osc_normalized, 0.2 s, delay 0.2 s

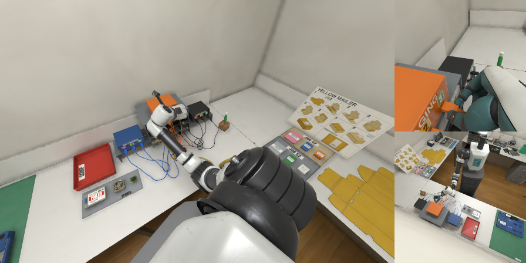R 519 -439 247, 59 -23 -77, -30 -95 5, 4, tips 19 33 124, 16 58 126, 7 45 63, -11 43 56, -22 42 51. Base. Head -50 48. Camera 44 -65 748, 43 -51 -75, -77 -64 0

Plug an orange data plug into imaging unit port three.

[0.006, -0.003, 0.001, 0.000, 0.000, 0.000, 0.89, -0.006, -0.102, 0.031, -0.017, 0.105, 0.035, 0.000, 0.000, 0.000, 0.000, 0.000, 0.000, 0.000, 0.000, 0.000, -0.002, 0.001, -0.001, 0.000, 0.000]
